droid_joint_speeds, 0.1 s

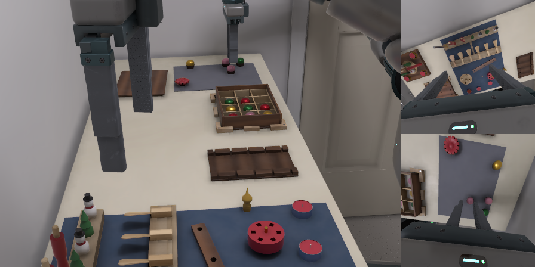R joints 137 69 -124 100 108 -98 17, 519 -503 57, 0 1 -100, 18 -98 -1, 32. L joints 151 36 -138 63 132 -108 13, 583 430 303, 0 0 -100, 0 -100 0, 128. Torso joints 391. Base. Camera 438 910 563, 11 -87 -48, -99 -12 -3

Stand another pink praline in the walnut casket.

[-0.03, 0.02, 0.00, 0.01, -0.03, 0.02, -0.01, 0.75, 0.00, 0.00, 0.00, 0.00, 0.00, 0.00, 0.00, 0.00, 0.000, 0.000, 0.000, 0.00]
